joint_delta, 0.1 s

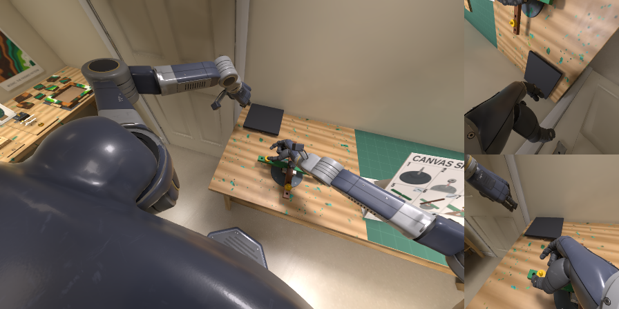R joints 26 70 -108 90 40 -21 91, 479 104 132, -18 67 -72, 96 27 0, 23, tips 15 20 124, 15 74 125, 6 43 74, -10 40 66, -21 40 59. L joints 59 90 -98 86 68 -52 -55, 600 369 212, 48 63 -61, -35 78 52, 70, tips 15 -4 124, 24 -89 125, 6 -90 125, -10 -40 66, -22 -40 60. Torso joints 630. Base. Head 34 57. Camera 92 40 677, 44 30 -84, 56 -83 0

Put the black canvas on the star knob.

R500500500500500500500501t500500500i500500500m500500500r500501500l500499501 L480494476492499505431499t500500500i500500500m500500500r500500501l500500500 B500500500
